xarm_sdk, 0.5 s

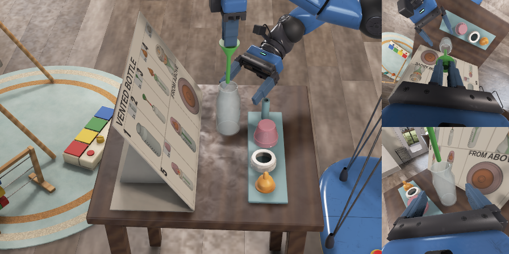R 502 32 97, 57 74 -34, 79 -61 0, 94. L 529 74 283, 3 -1 -100, -21 98 -2, 16. Camera 505 1159 1011, 8 -73 -68, -100 -8 -4
right.set_servo_cartesian([502.4, 32.4, 97.1, -179.2, -70.0, 51.5])
right.set_gripper_position(850)
left.set_servo_cartesian([529.2, 73.5, 282.7, -179.0, 1.5, -167.8])
left.set_gripper_position(145)

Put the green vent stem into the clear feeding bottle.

right.set_servo_cartesian([502.0, 32.2, 97.6, -179.3, -70.0, 51.7])
left.set_servo_cartesian([530.1, 72.9, 265.4, -179.5, 0.9, -167.7])
left.set_gripper_position(3)
